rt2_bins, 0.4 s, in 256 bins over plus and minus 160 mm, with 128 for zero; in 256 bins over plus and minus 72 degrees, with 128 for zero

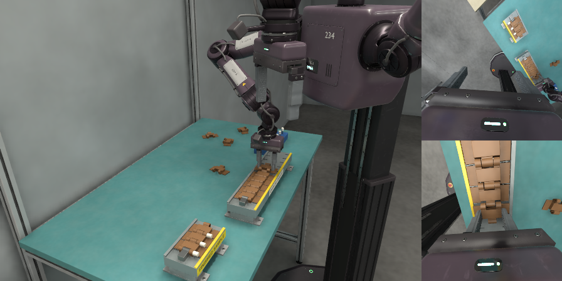R 212 -157 86, 0 0 -100, 69 -73 -1, 43. L 438 266 481, 0 0 -100, 0 -100 0, 110. Base. Camera 764 810 684, -30 -86 -41, -94 34 -3

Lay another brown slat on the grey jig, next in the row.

0 128 128 121 128 128 128 185 128 128 128 128 128 128 0 128 128 128
